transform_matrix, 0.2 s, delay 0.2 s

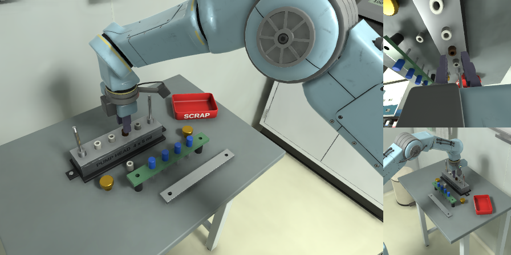R 715 126 83, 0 0 -100, 100 -10 0, 24. Camera 297 335 527, 50 -52 -69, -65 -75 8
matrix: 0.095 0.995 0.001 0.715 0.995 -0.095 0.004 0.126 0.005 0.001 -1.000 0.083; gripper: 0.024

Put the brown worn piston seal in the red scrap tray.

matrix: 0.095 0.995 0.001 0.717 0.995 -0.095 0.005 0.126 0.005 0.000 -1.000 0.064
